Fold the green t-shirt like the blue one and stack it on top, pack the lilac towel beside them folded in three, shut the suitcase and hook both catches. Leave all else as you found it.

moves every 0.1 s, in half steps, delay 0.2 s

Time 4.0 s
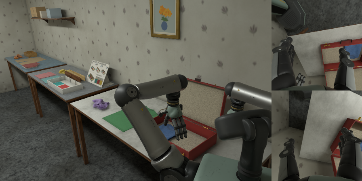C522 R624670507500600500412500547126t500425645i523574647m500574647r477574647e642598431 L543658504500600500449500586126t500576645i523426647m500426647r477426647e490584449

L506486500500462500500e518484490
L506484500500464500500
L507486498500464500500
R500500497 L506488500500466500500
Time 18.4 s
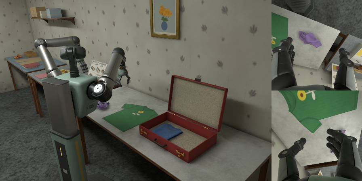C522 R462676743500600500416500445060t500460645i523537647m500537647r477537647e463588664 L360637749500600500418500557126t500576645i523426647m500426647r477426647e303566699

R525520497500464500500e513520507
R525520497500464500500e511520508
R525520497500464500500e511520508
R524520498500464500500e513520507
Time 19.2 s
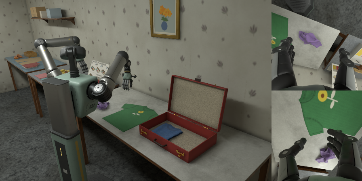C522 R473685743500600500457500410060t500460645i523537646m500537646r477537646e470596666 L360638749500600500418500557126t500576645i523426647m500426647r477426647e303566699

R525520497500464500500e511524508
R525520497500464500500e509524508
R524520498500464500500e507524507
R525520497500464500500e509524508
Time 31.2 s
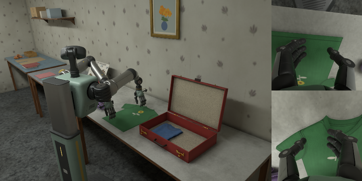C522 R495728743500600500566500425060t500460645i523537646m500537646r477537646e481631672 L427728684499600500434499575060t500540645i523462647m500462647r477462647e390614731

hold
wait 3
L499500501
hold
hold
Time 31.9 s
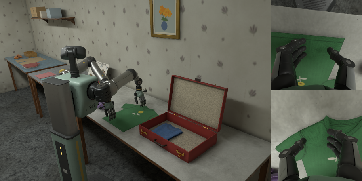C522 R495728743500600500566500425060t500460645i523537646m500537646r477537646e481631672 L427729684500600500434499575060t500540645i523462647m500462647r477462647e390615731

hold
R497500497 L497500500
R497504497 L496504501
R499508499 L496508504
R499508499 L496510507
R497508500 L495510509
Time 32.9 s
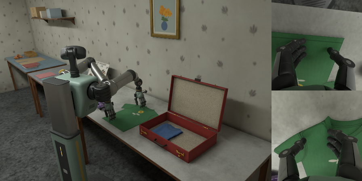C522 R495732744500600500566500425060t500460645i523537646m500537646r477537646e480634673 L426732687500600500434500575060t500540645i523462647m500462647r477462647e389617733

L497500500
hold
hold
R499502496 L499502499
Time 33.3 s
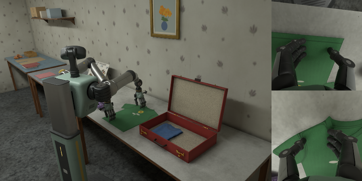C522 R495732744500600500566500425060t500460645i523537646m500537646r477537646e480634673 L426733687500600500434500575060t500540645i523462647m500462647r477462647e389618733

R499504496 L499506499
R497504497
hold
hold
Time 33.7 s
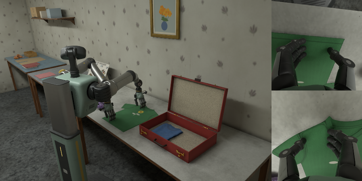C522 R495733744500600500566500425060t500460645i523537646m500537646r477537646e480635673 L426733687500600500434500575060t500540645i523462647m500462647r477462647e389618733

hold
Ri500501500
Rr500501500
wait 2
R497502497t500499500 L499504499
R497504497 L499508499
Lr500499500
Li500499500m500499500
Rr500500501
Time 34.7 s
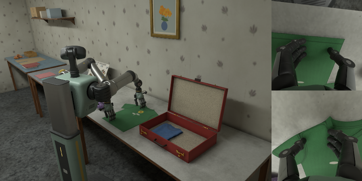C522 R495733744500600500566500425060t500460645i523538646m500538646r477538646e479635673 L426734687500600500434500575060t500540645i523463646m500463647r477463647e389619733

Ri500500501
Rt500501500i500498500m500498500r500498500 L499506499500500500500t500498500i500501500m500501500r500501500
Rt500505500i500495500m500495500r500495500 Lt500495500i500505500m500505500r500505500
R499502499499500499500t500509500i500492500m500492500r500492500 L499504499499500499500t500491500i500509500m500509500r500509500
Rt500512500i500489500m500489500r500489500 Lt500488500i500511500m500512500r500512500
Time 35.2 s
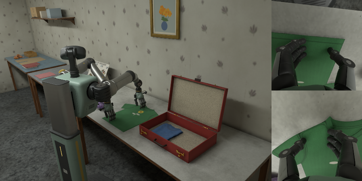C522 R495733744500600500566500425058t500461645i523537647m500537646r477537647e479636674 L426734687500600499434501575059t500539645i523463646m500463646r477463646e389619733

Rt500512500i500488500m500488500r500488500 Lt500488500i500512500m500512500r500512500
Rt500507498i500497499m500497499r500496499 Lt500495500i500502500m500502500r500502500
Rt500520494i500490498m500490498r500489498 Lt500481495i500509498m500509498r500509498
Rt500531487i500483495m500484495r500483495 Lt500470488i500516495m500516495r500516495
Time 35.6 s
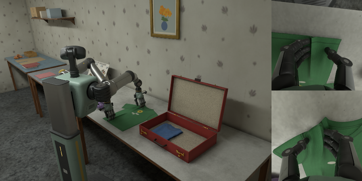C522 R494733744501600500566499425038t500471645i523526647m500526646r477526647e478636674 L426734687501600499434501575038t500530645i523474646m500474646r477474646e388619734

Rt500531486i500482495m500482495r500482495 Lt500468486i500518495m500518495r500518495
Rt500521491i500486496m500486496r500486496 Lt500477490i500515496m500515496r500515496
Rt500507499i500493499m500492499r500493499 Lt500491498i500508499m500509499r500508499
Rt500501503i500497501m500493500r500497501 Lt500499502i500502501m500508499r500503501
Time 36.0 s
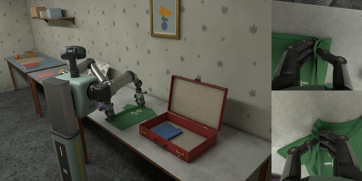C522 R495734744501600499566499425000t500497636i523511642m500515644r477511642e478636674 L426734687501600499434501575001t500504635i523490642m500485644r477490642e388619734

Rt500496504i500500502m500496500r500500502 Lt500504504i500498503m500506500r500499502
R499500496t500494504i500501502m500497500r500501502 Lt500506505i500496503m500504500r500498502
Rt500494504 Lt500507505r500498502
Rt500494504i500501501m500498501r500501501 Lt500506504i500497502m500501501r500498502
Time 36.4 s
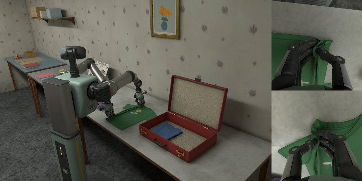C522 R495734744501600499566499425002t500494640i523511645m500514645r477511645e478636674 L426734687501600499434501575002t500507640i523491644m500487645r477491644e388619734

Li500498501
hold
Rt500497502 Lt500503501i500499501
Ri500501501
Rt500502499i500498500m500497499r500498500 Lt500498500i500501501m500502500r500501500
Rt500513494i500492498m500492497r500493498 Lt500488495i500507498m500508498r500507498
Rt500523487i500486494m500486494r500487495 Lt500477488i500512495m500514495r500513495
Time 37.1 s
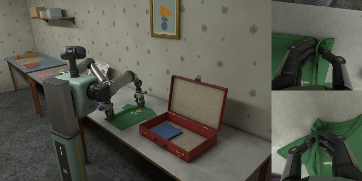C522 R495733744501600499566499425006t500489643i523511646m500512646r477511646e478636674 L426734687501600499434502575006t500512643i523490645m500489646r477490646e388619734

Rt500526484i500485493m500484493r500485493 Lt500474484i500515493m500516493r500515493
Rt500525484m500483493r500487494 Lm500517493
Lt500476485i500507497m500519492r500509496
Rm500482492 Li500503499
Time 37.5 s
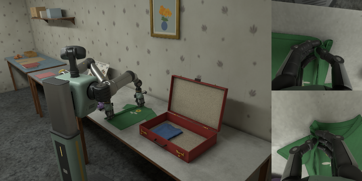C522 R494734744501600499566499425000t500494642i523504643m500512646r477505644e478636674 L426734687501600499434502575000t500506641i523503640m500488646r477500642e388619734

Ri500495498m500481492 Li500502500
Rt500522486r500489495
Rm500480492 Lm500521492
Ri500496498 Li500502499r500507497
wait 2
R499496496t500522486 L499498499
R500490494 L500492497r500508496
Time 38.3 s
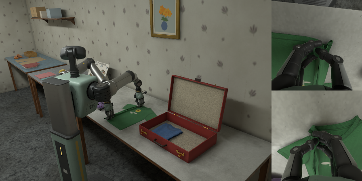C522 R494733744501600499566499425000t500496641i523498641m500513647r477504644e478636674 L426734687501600499434502575000t500504641i523505640m500487646r477501642e388619734

R501482496i500495498m500479491r500489495 L500484497t500479486i500502500m500523491
R501474496m500477490 L500474494m500524490
R500464494r500489495 L500464494r500508496
R501460493501500501500t500520486 L499460496501500501500t500483489i500502499m500525489e494468494
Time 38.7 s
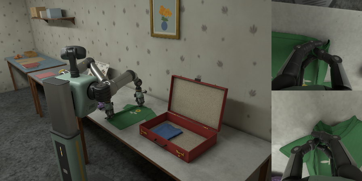C522 R495731744501600499566499425000t500498640i523494639m500514648r477503644e479634673 L426731687501600499434501575000t500499638i523506640m500486648r477501642e388618734

R501458493 L500458497e493466493
R501458493 L503458494e491470495
R501458496 L501460496m500526489r500509496
R500460497 L500460497t500483488i500501500
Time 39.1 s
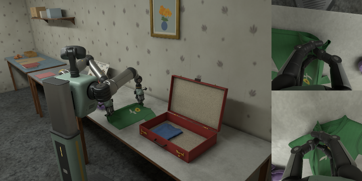C522 R495722743500600500566500425000t500498640i523493639m500514648r477503644e482627671 L427722686500600500434500575000t500498639i523508639m500485648r477501642e386610732

R500466494 L500464497
R500470494 L499470496i500501500
R500476494 L499478496t500482488i500501500m500527488
R500484497 L499484496r500509495
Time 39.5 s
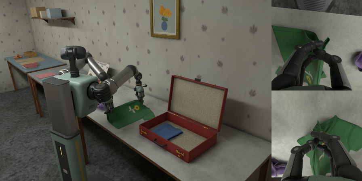C522 R496715743500600500566500425000t500498640i523493639m500514648r477503644e482623670 L427715686500600500434501575000t500498639i523508639m500486649r477502643e384606732

R500490497 L500490497
hold
Li500501499
hold
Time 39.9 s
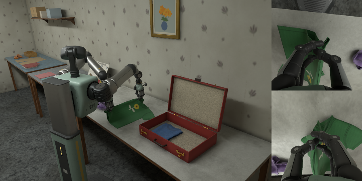C522 R496712742500600500566500425000t500498640i523493639m500514648r477503644e482621670 L427712686500600500434500575000t500498639i523510639m500485649r477503643e383604732

hold
Li500501500
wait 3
R499490496 L499490496
R500478494501502501500 L501478493
R503466491 L504466490501502501500
R504456490500502500500 L505456489
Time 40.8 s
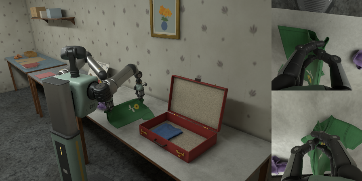C522 R496711742500600500566500425000t500498640i523493639m500514648r477503644e482620669 L428711685500600500434500575000t500498639i523510639m500485649r477503643e383602731

R505444489500504500500 L504446490500504500500e486464489
R507438487500504500500 L503438491e479458488
R505434486500504500500 L501434493500504500500
R507432484500504500500 L500434494500504500500
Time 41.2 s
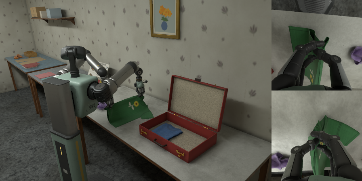C522 R497701740500600500564500423000t500498640i523493639m500514648r477503644e483613667 L429701684500600500436500577000t500498639i523510639m500485649r477503643e380595728

R507434484500506500500e490462490 L497434497500506500500
R507436484500510500500e488462489 L494436500501508501500
R507434484501512501500e490462487 L492436506501510501500
R507434481503514503500e494462483 L488436513503512503500
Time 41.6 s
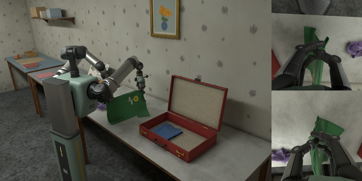C522 R499687738500600501561501421000t500498640i523493639m500514648r477503644e483604663 L429687683500600500439500579000t500498639i523510639m500485649r477503643e374587726

R507434481503514503500e495464479 L482436519504514501500
R505436480503514503500e493464482 L479436522504516501500m500528488
R504438482501516501500e490468482 L475440526503514503500
R505442480503516500500e493470482 L475442529503514503500
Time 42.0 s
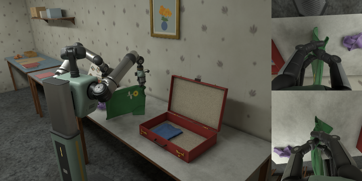C522 R501673735498600503553503415000t500498640i523493639m500514648r477503644e482595658 L426673687499600503447497585000t500498639i523510639m500485649r477503643e365579723

R504446479504518501500e498470476 L475446532504518501500t500482487e450460474
R504448476506522503500e502468472 L477448533506522503500e448456467
R502448469506524503500e506470467 L475450534506522503500e454466473
R501450467506524503500e508470463 L477450541507524501500
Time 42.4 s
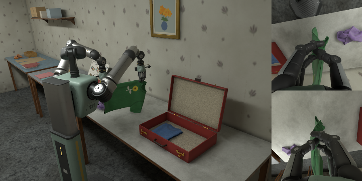C522 R502661731498600506542506409000t500498640i523493639m500514648r477503644e483587651 L421661694498600505458495591000t500498639i523510639m500485649r477503643e354571719

R499454469504526501500e508472460 L476452549507526501500
R499458469504526501500t500520487e511476460 L477456553507526501500
R498464470507526501500e516486460 L478466554507524501500e468484481
R498472470507526501500e519492460 L481472554509524503500e468480470
